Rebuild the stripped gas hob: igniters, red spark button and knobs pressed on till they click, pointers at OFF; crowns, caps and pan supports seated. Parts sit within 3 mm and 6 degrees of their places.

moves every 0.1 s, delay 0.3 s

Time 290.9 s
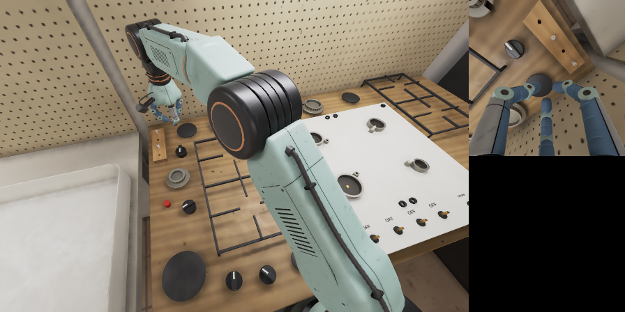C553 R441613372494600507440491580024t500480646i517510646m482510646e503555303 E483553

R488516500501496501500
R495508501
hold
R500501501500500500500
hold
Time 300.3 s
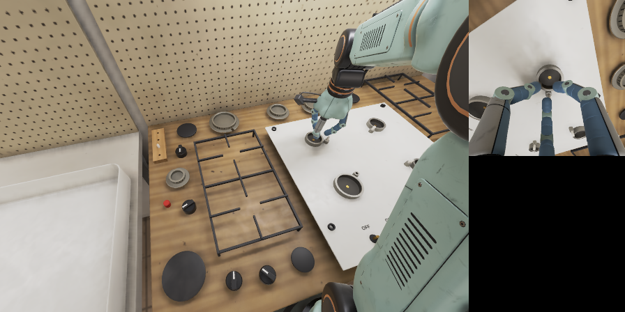C553 R560608357506600505560492579024t500480646i517510647m482510647e549513273 E483553

R447500500499492501500
R447500500499493501500
R448500500499493501500
R447500500499493501500
R447501500499493501500
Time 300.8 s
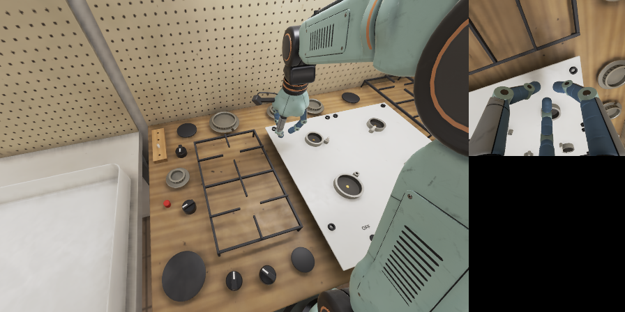C553 R534608356505600504550494586024t500480646i517510647m482510647e545514274 E483553

R447501500499493502500
R448500500499492502500
R447500501499492501500
R447500501499493501500
R447501500499493501500
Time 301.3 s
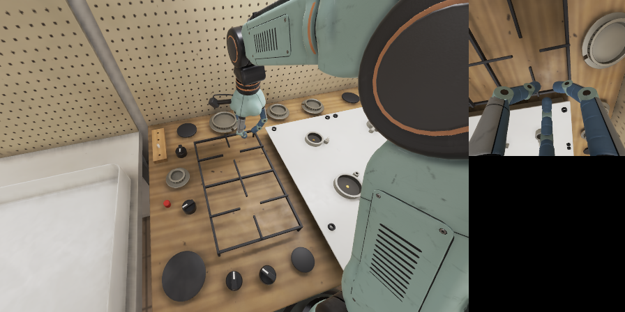C553 R505608356503600503538496592024t500480646i517510647m482510647e538518280 E483553

R447500500499493501500
R448500500499493501500
R448501500500492502500
R447501500500492502500
R447502501499493501500
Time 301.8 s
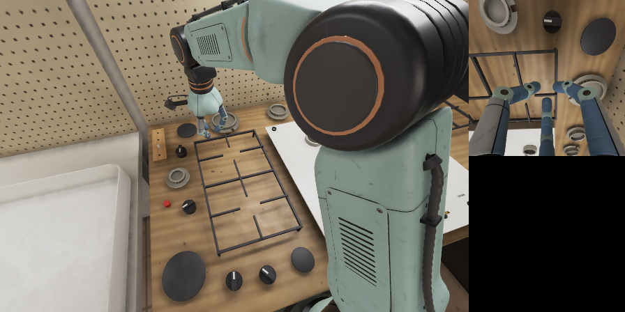C553 R473608355503600501524498597024t500480646i517510647m482510647e525526288 E483553

R448505501499493501500
R449512500500493501500
R454517500500493501500
R468521500500494501500
R484521501500496501500
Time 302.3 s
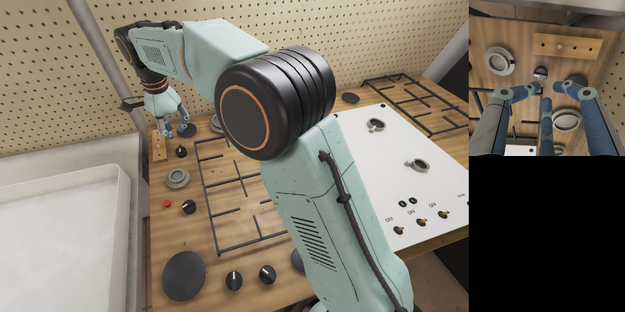C553 R445610355501600500510499599024t500480646i517510647m482510647e507541295 E483553

R494513500
R498504500
hold
hold
R500508500t500504500i496497500m504498500
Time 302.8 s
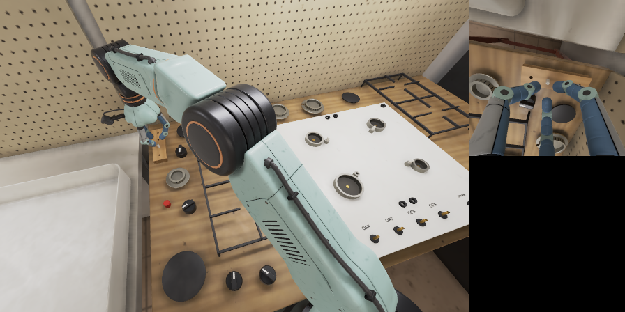C553 R435618355500600500504500600024t500480646i517510647m482510647e500550297 E483553

R500515501
R500516501t500504500i496497500m504497500
R500513500t500504500i495498500m504497500
R500508500t500504500i495498500m504497500
R500504500t500504500i495498500m505498500
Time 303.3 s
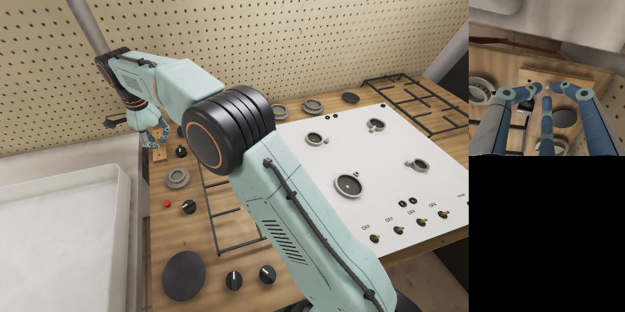C553 R435624355500600500504500600015t500484646i513507647m486508647e500551298 E483553

R500502500t500504501i495497500m505498500
Rt500504501i495497500m505497500
Rt500505500i499499499m501499499
Rt500503498i495497497m505497497
Rt500507495i489493493m511494493
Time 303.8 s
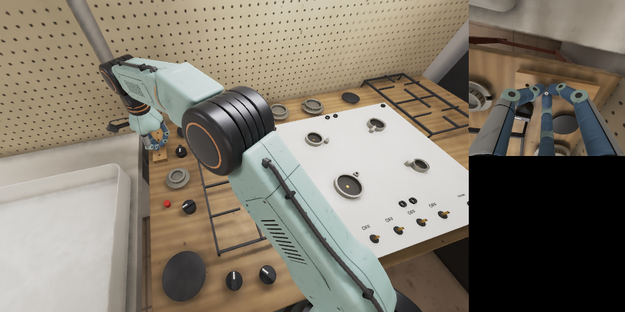C553 R435626355500600500504500600005t500489648i508505648m491505648e500551298 E483553

Rt500511493i483490489m517490489
R500498500t500512493i483490488m517490489
R500492500
R501485500
R508477498500499500500i484491489m517491489
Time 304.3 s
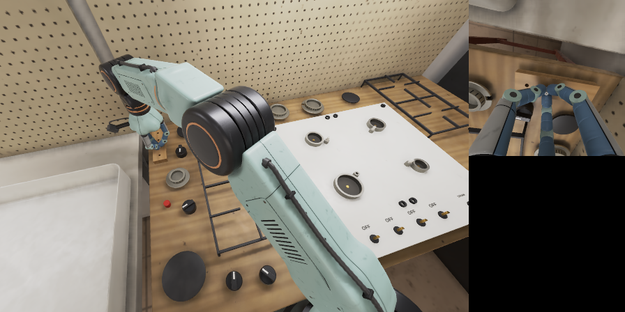C553 R435625355500600500504500600002t500490646i507504646m492504646e500551298 E483553

R518472496499498500500
R532474493499497500500
R544481491500497500500
R550488490500497500500
R552493489500497500500
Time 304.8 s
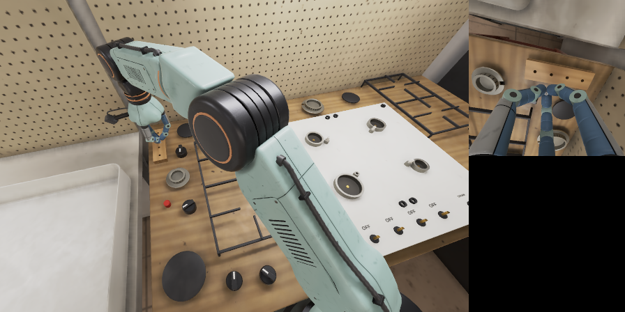C553 R445613353500600500500500600002t500490646i507504646m492504646e507542295 E483553

R552497489500497499500
R552498488500497499500
R551499489499497500500
R551499489499497500500
R551498489500497499500
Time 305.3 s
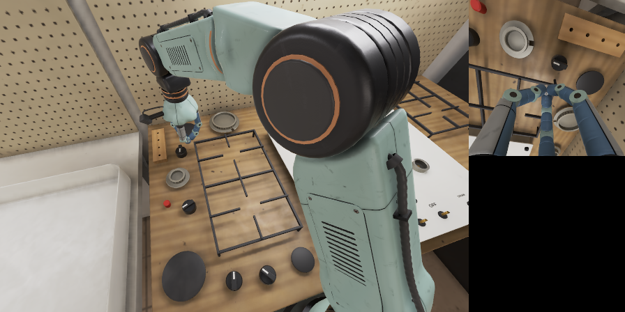C553 R471610348500600501495499600002t500490646i507504646m492504646e526524284 E483553

R551498489500497499500
R551499490500496499500
R551499490500496499500
R551498489500497499500
R551498489500497499500
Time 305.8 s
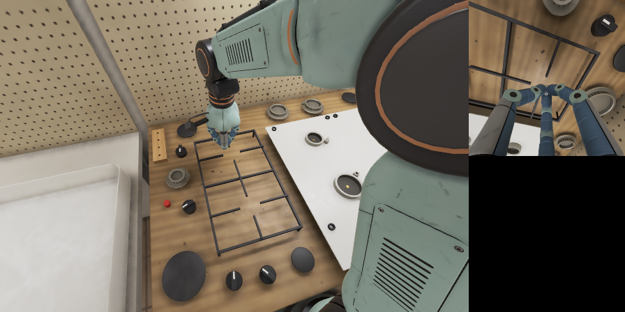C553 R499610343499600500489500599002t500490646i507504646m492504646e540514273 E483553

R551499489499497499500
R551499490499497499500
R551498490500497499500
R551498489500497499500
R551499489500497499500
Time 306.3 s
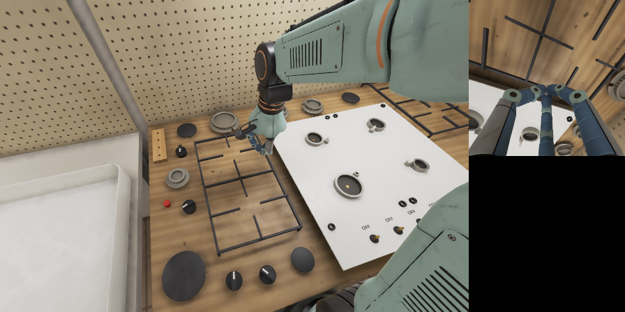C553 R527609337499600500483500598002t500490646i507504646m492504646e548510260 E483553

R552499490500497499500
R552498490500496499500
R551498490500496499500
R551499491499497499500
R552499491499497499500
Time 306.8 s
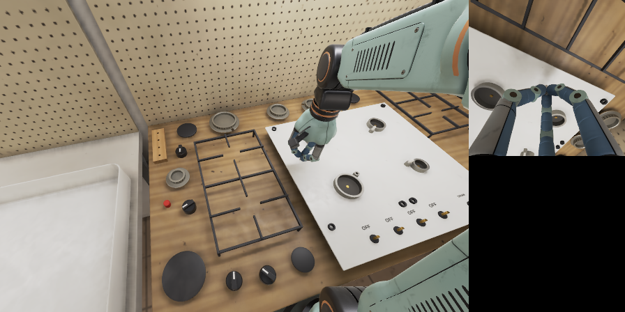C553 R555608331499600500476499597002t500490646i507504646m492504646e548508252 E483553

R552499490500497498500t500512493i484491490m517492489
R549499490500497498500
R539499492
R530499495499498499500
R516499498
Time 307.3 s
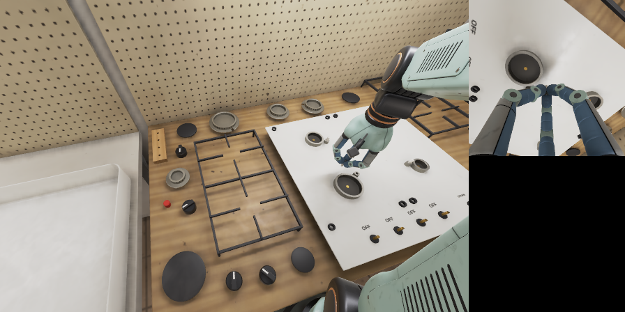C553 R585608325499600500470499595002t500491646i507504647m492505646e546509255 E483553

hold
hold
hold
R500507500502500500500
R501514499504500501500
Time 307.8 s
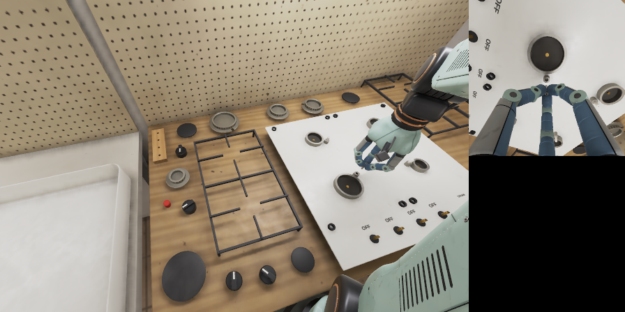C553 R590607324500600500469500595002t500491646i507504647m492505646e547509257 E483553

R501514499
R500512500
R499510500
R500508500
R500504500
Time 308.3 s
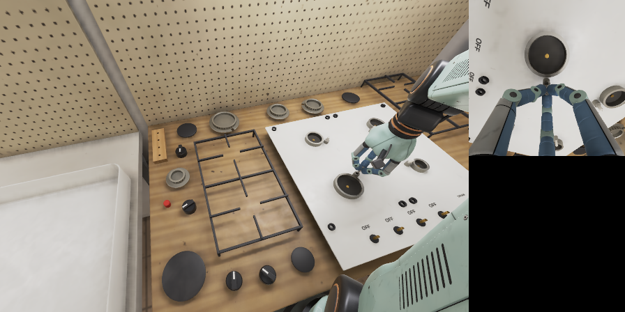C553 R590614324499600503469497595002t500491646i507504647m492505646e548509258 E483553

hold
hold
R500504500t500511494i483491489
R500509500
R500511500
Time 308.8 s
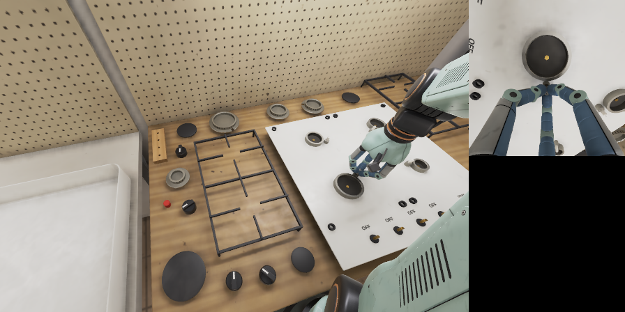C553 R590615324499600503469497595002t500491646i507504647m492505646e548509259 E483553

R500511499
R500505499500500500500
R499500499
R499500500
hold
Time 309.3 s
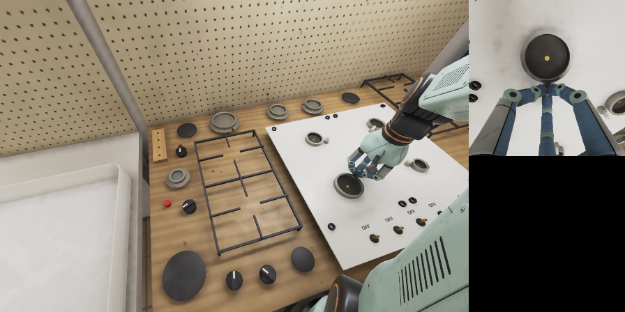C553 R591617324500600504469496595002t500491645i507505646m492505646e549510260 E483553

hold
R500500499t500506497i492495495m509495495
Rt500501500i499500500m501500500
R500499500t500498500i502501500m498501500
Rt500496500i503502500m497502500
R500498500t500489499i511506499m491505499
R498496500t500477500i521512499m480511499
R493491500t500479501i520511500m481511500
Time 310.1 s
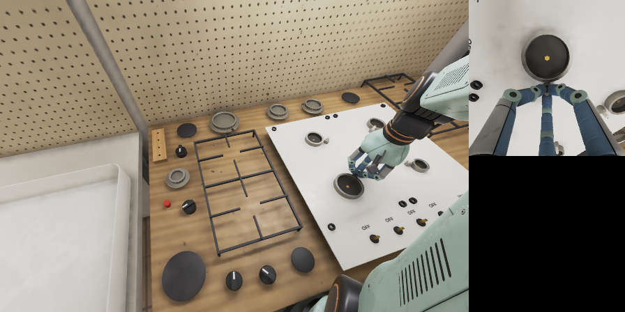C553 R591616324499600504469496595007t500488646i509506647m490506647e549510260 E483553

R485487500
R470489500500501500500
R456493499t500498500
R450496499
R449498499499501501500
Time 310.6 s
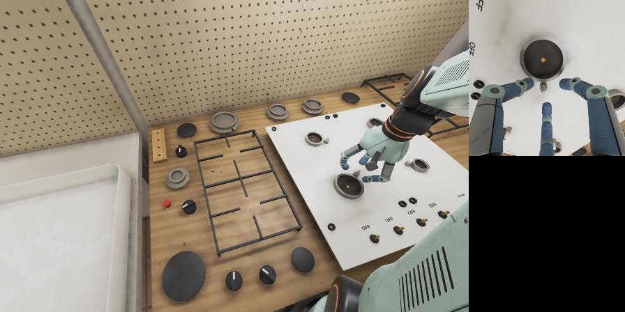C553 R583612324500600504470496595054t500465647i530518646m470518646e546509254 E483553

R448500499
R448501498
R448501498500501501500
R448500497
R448500496499501501500
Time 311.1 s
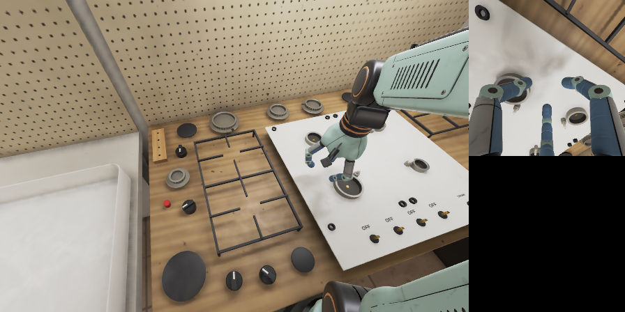C553 R556611323500600503471498596055t500464647i531518646m469518646e547508244 E483553

R448501496
R448501495
R449500494500501501500
R449500493
R448501493499501501500
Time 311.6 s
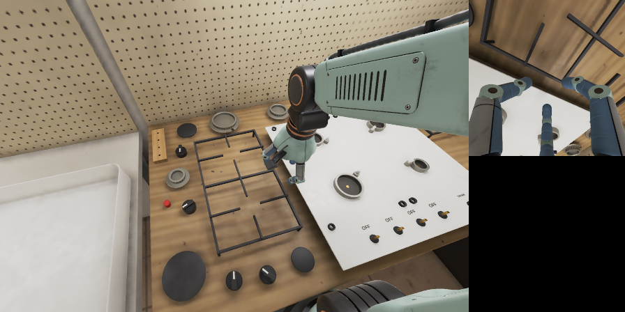C553 R530611321501600502472498596055t500464647i531518646m469518646e552507246 E483553

R448501491
R448501490499501501500
R449501490
R448501489499501501500
R448501488
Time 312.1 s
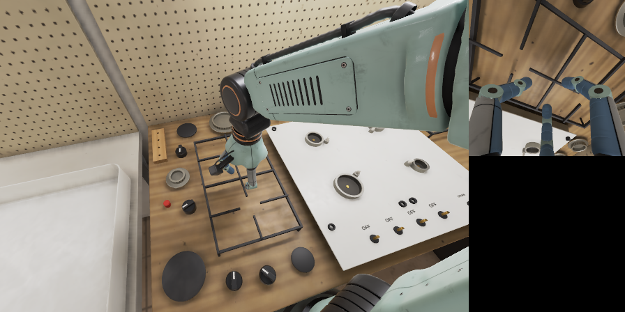C553 R500611316501600502474499597055t500464647i531518646m469518646e551509256 E483553

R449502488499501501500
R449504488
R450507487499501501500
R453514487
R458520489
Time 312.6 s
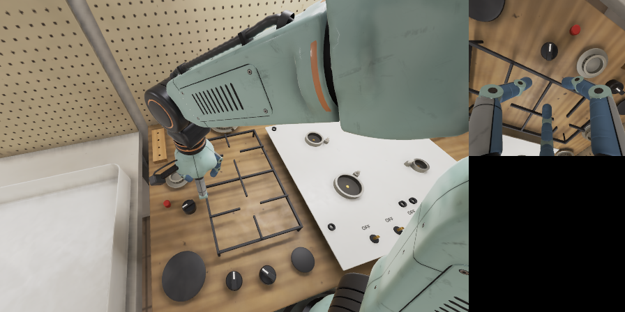C553 R475611310501600501476499597055t500464647i531518646m469518646e538512266 E483553

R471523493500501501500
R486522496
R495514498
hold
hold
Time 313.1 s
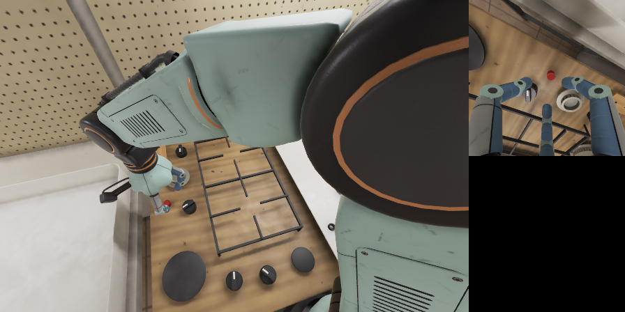C553 R454620304501600500478500597055t500464647i531518646m469518646e524518271 E483553

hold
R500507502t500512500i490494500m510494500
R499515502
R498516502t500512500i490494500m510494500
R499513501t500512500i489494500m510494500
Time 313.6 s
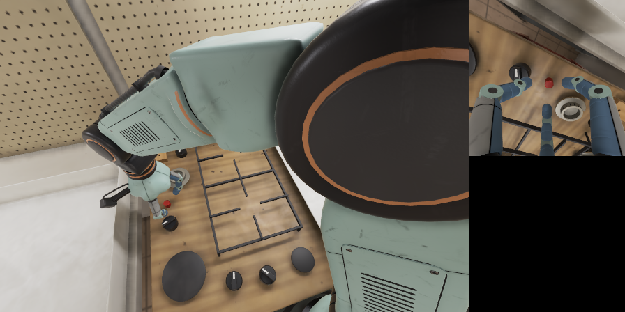C553 R453623304500600500478500597055t500465647i531518646m469518646e523519272 E483553

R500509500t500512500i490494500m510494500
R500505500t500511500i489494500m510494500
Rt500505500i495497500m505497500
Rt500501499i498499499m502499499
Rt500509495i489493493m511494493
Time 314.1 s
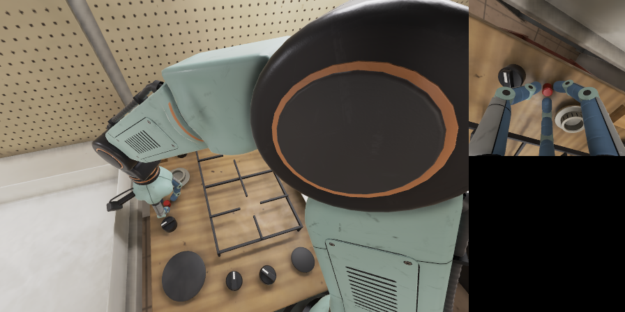C553 R453630304500600500478500597017t500485647i515509647m485509647e520520273 E483553

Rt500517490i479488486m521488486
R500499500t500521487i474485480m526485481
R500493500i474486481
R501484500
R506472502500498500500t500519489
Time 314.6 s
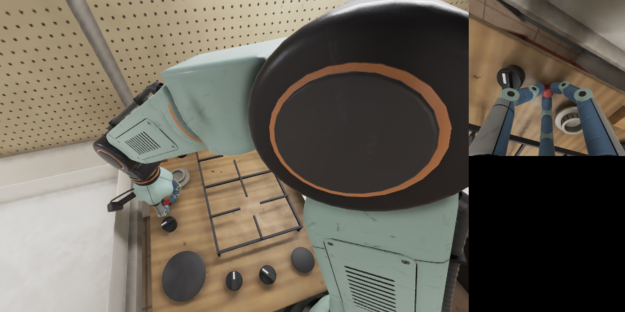C553 R453630304500600500478500597011t500488646i513507646m487507646e520520273 E483553

R513464504499497500500
R527464507499496500500
R539469511500496500500
R547478513500496500500
R551487514500496499500
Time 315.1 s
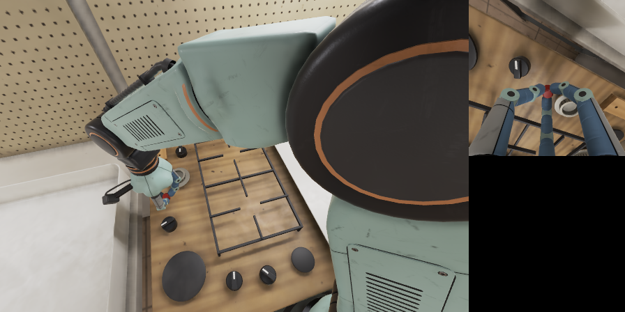C553 R459615306500600500474500596011t500488645i512507646m487507646e530515269 E483553

R552494514500495499500
R553498513500495499500
R554500513501496499500
R554500512501496499500
R555500511500496499500
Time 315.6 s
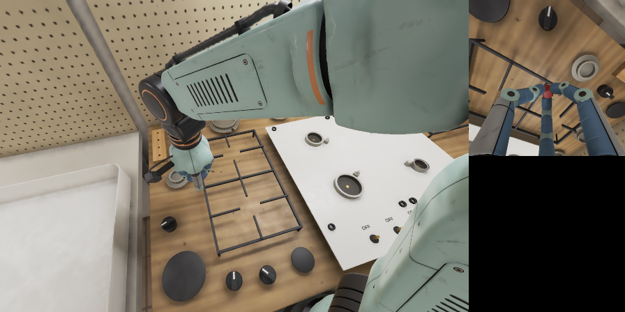C553 R486608314499600499466500594011t500488645i512507646m487507646e546510261 E483553

R555501511500495499500
R555501510500495499500
R555500509500496499500
R555500507500496499500
R555501506501496499500
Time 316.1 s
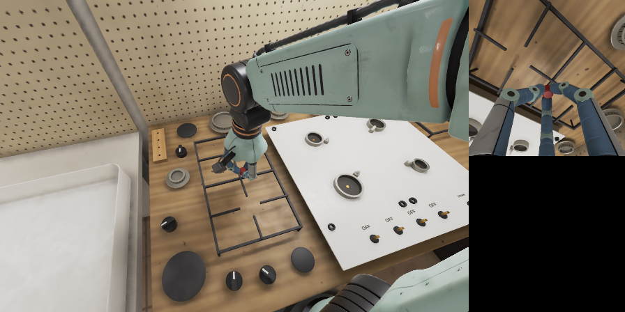C553 R513608319499600500459500591011t500488645i512507646m487507646e553508250 E483553

R556501505501496498500
R556500503500496498500
R556500501500495499500
R556501500500495499500
R556501499500496498500
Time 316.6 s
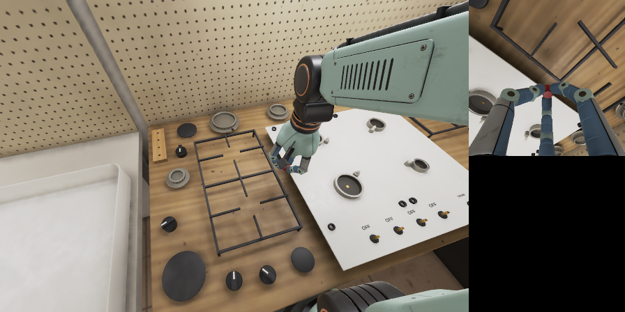C553 R543608323499600500452500588011t500488645i512507646m487507646e549507244 E483553

R556500498500496498500
R556500496500496499500
R557501494500496499500
R555501493500495498500
R555500492500495498500
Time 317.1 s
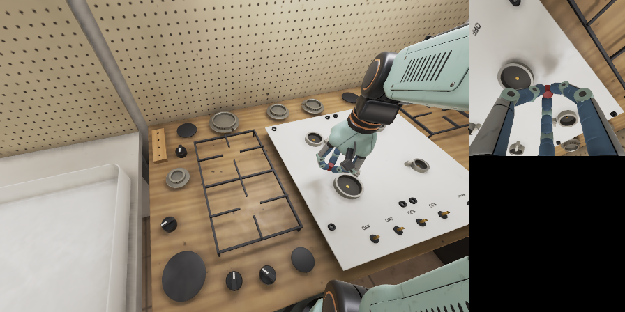C553 R573608322499600500444499583011t500488645i512507646m487507646e545508250 E483553

R556500490500496499500
R556501489499496499500t500518490i474487482m526486482
R555501488499496499500
R555501487500496499500
R554501486500495499500
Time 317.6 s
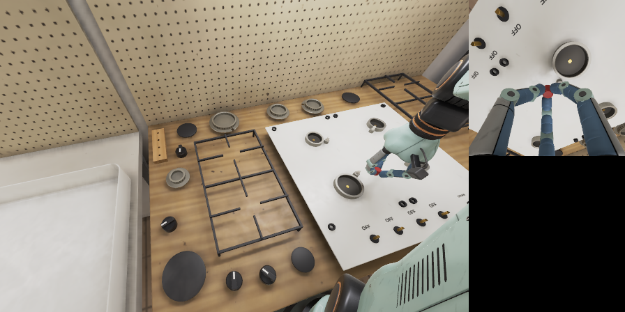C553 R603608318499600500438499578011t500488645i512507646m487507646e550510261 E483553

R554501485499495499500
R555501484499496499500
R555501484500496499500
R554501484500496499500
R551503484500496499500
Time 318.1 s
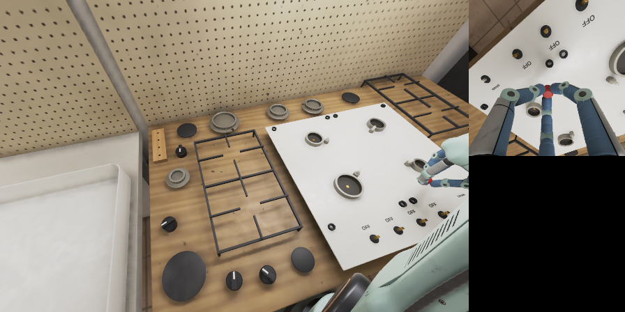C553 R632608310499600500431499573011t500488646i512507646m487507646e565513269 E483553

R542504487500497499500
R530505490500498499500
R515503495
hold
R500500500
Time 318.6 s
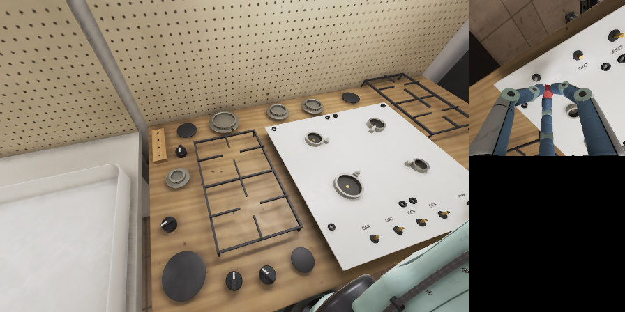C553 R657609303499600500426499568011t500488646i512507646m487507646e582518272 E483553

R500500500500499499500
hold
hold
R500508500499501501500
R501515499499501502500
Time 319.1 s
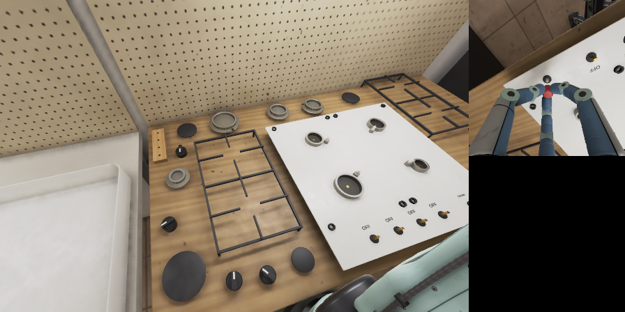C553 R660609302500600500426500567011t500488646i512507646m487507646e583518272 E483553

R501516499
R500513500
R499511500
R500509500
hold
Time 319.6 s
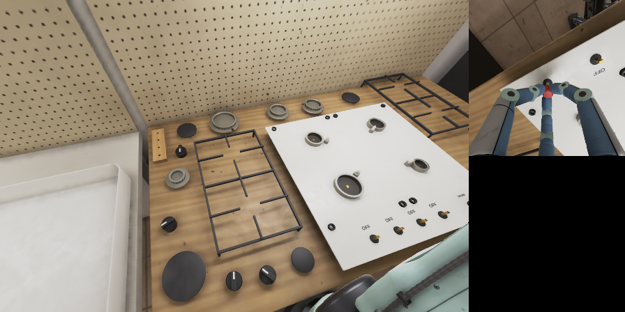C553 R660615301498600499426499567011t500488646i512507646m487507646e586519274 E483553

R500501500
hold
hold
R500504500i473487481m526487482
R500508500
R500510500
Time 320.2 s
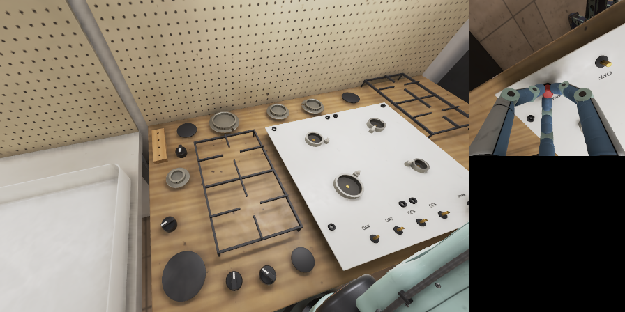C553 R660618302498600499426499567011t500488646i512507646m487507646e586520274 E483553

R500511500
R500507500t500519489i475485482m525486483
R500500499
R500499500
R500499500
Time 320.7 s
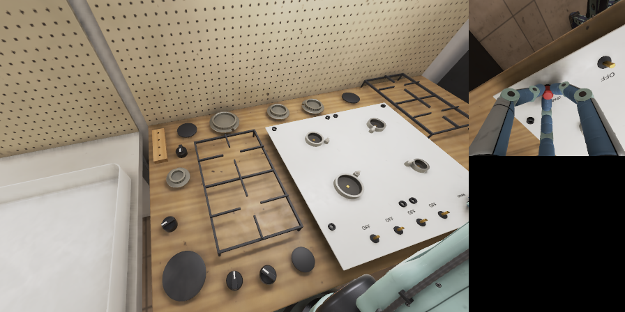C553 R660620302499600500426499567010t500489645i512508646m488506645e587520275 E483553

Ri476484482m525489483
hold
R500501500t500522487i473482479m528488481
R500503500t500523485i471481477m530487479
R500506500t500524485i471481476m530487478
